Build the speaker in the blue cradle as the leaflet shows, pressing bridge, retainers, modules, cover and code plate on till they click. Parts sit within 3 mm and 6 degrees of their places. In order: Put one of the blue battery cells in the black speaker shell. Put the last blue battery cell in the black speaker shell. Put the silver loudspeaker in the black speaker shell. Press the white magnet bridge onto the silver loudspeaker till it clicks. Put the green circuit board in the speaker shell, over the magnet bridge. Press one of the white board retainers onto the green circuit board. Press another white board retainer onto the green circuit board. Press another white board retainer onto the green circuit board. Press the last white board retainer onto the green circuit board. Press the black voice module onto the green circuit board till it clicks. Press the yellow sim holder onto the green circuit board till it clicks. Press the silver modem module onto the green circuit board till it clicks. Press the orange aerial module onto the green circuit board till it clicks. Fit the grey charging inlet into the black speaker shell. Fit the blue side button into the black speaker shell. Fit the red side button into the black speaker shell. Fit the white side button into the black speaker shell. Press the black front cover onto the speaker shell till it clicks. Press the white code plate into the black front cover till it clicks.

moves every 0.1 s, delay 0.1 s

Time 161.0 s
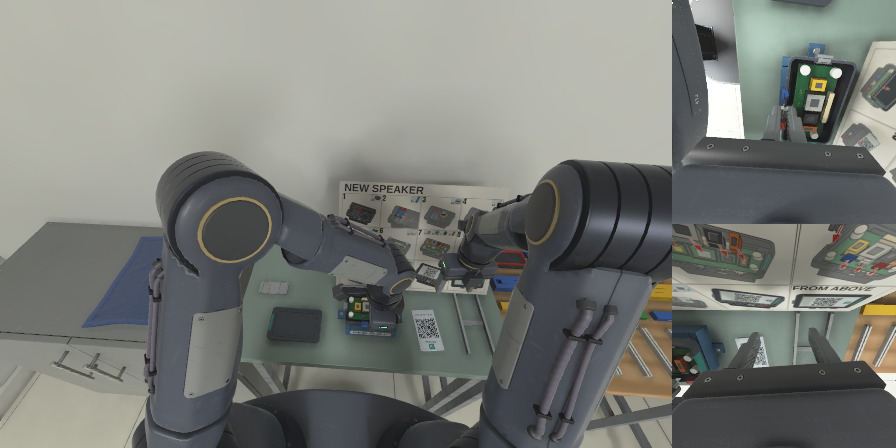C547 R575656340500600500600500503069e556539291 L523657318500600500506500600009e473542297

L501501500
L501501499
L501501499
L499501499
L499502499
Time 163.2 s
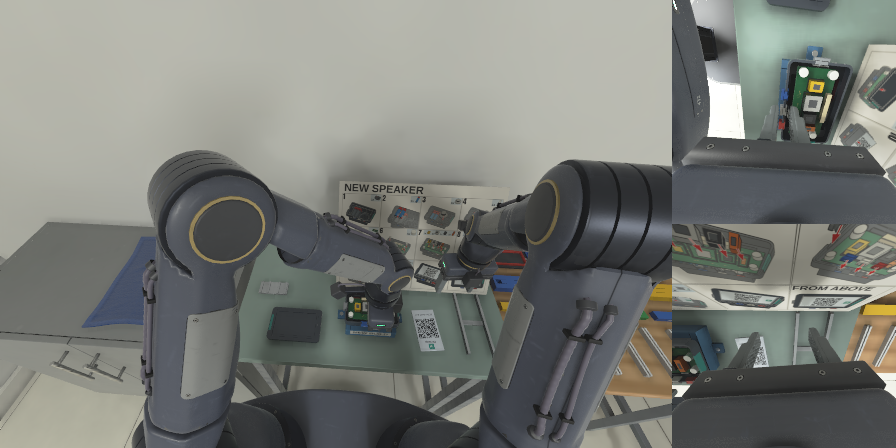C547 R575657340500600500600500503069e556539291 L520654318500600500506500600015e470540295

L438493505500501500540
L434502505500501500540
L435510505500500500540
L444517504500500500540
L455521503500500501540
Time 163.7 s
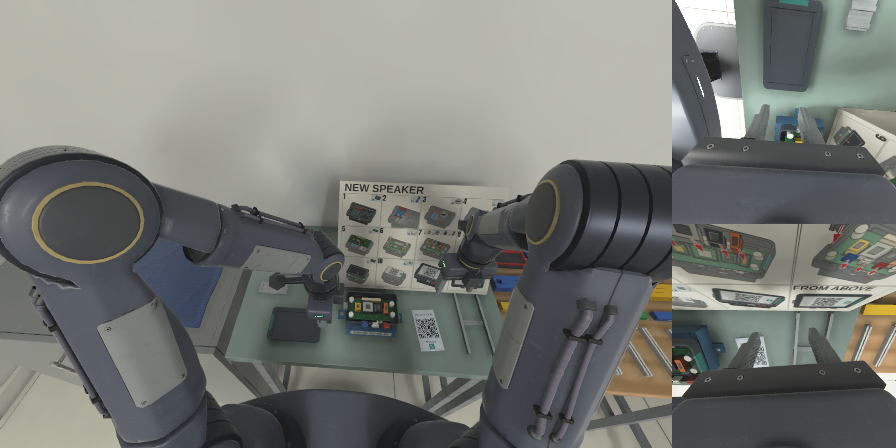C547 R575656340500600500600500503069e556539291 L489652322500600500507500600047e447535290

L468519502500500501533
L477517501
L485512500
L492507500
L495504500
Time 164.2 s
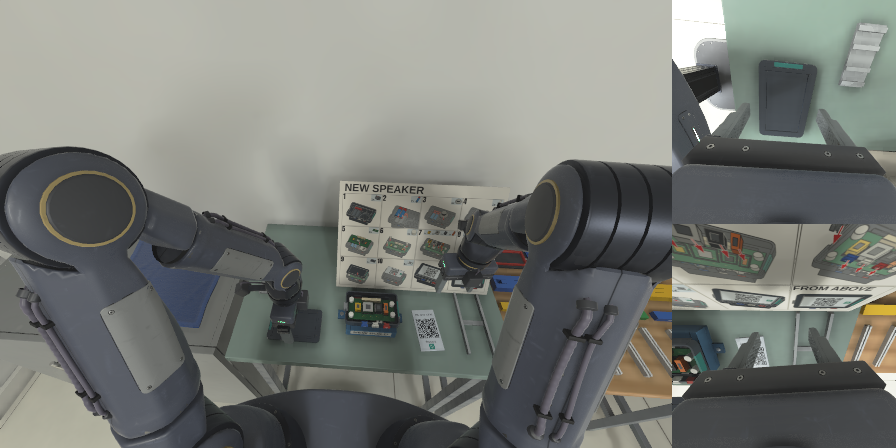C547 R575656340500600500600500503069e556539291 L473662323500600500507500600095e442537293

L497503500
hold
hold
hold
hold
L502502498
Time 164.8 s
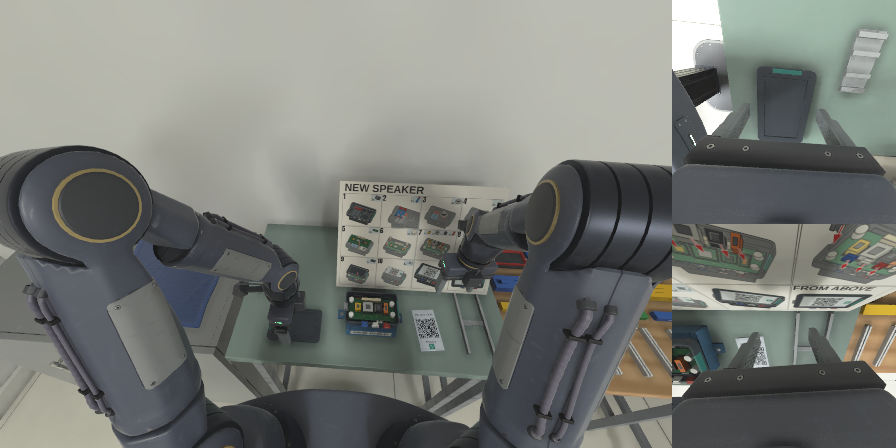C547 R575656340500600500600500503069e556539291 L471663323500600500507500600095e443538295

L505505498
L505509498
L504512499
L503510499
L501506499
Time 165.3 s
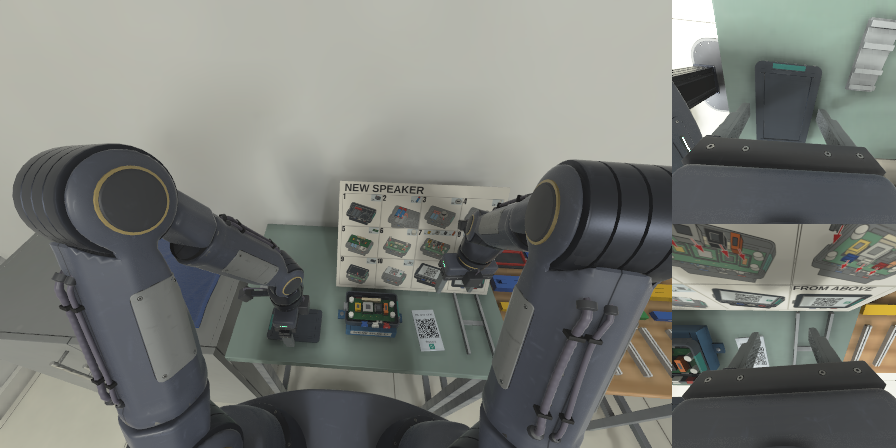C547 R575656340500600500600500503069e556539291 L473668323500600500507500600095e446539298

L500503499
hold
hold
L499499499500501500478
hold
hold
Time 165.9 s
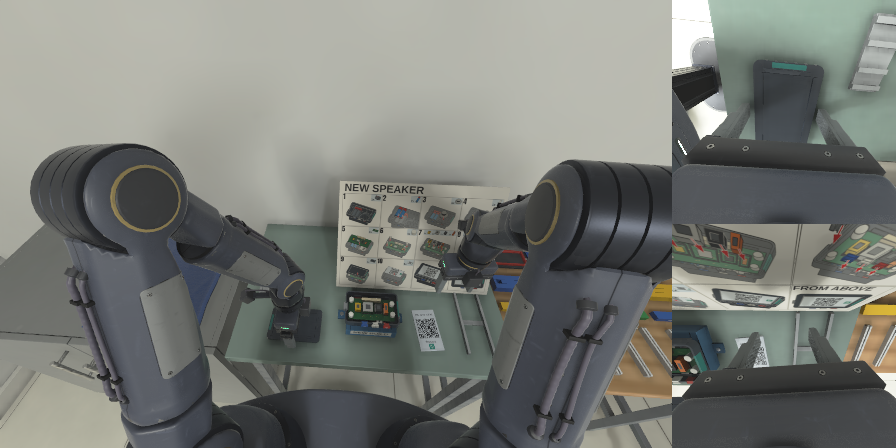C547 R575656340500600500600500503069e556539291 L473669323500600500508500600095e448540300

hold
hold
hold
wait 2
L500493500e491498497
L501485500500504500500
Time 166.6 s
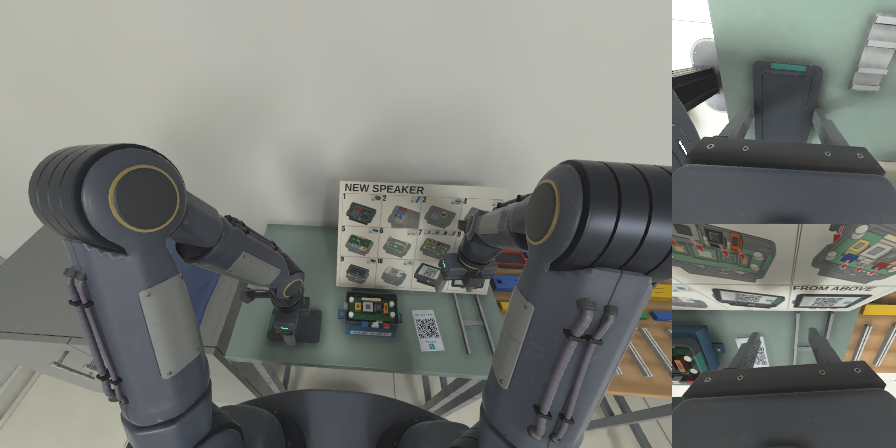C547 R575656340500600500600500503069e556539291 L473669323500600500508500600083e448540300

L502476499500516500500
L504471499500529500500
L509469500500540500500
L514473501500545500500
L519478502500548500500
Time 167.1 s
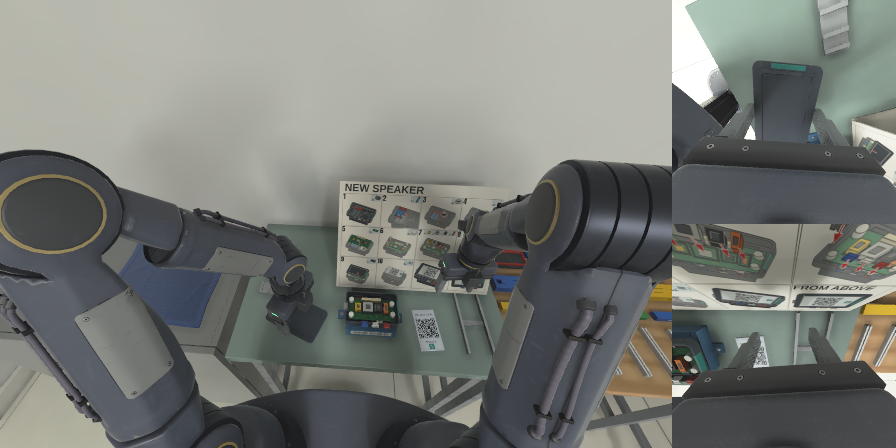C547 R575656340500600500600500503069e556539291 L477655323500600500553500585083e438537292

L521483502500548500500
L522488502499547500500
L523491502499547500500
L523493502500547500500
L523495502501548500500
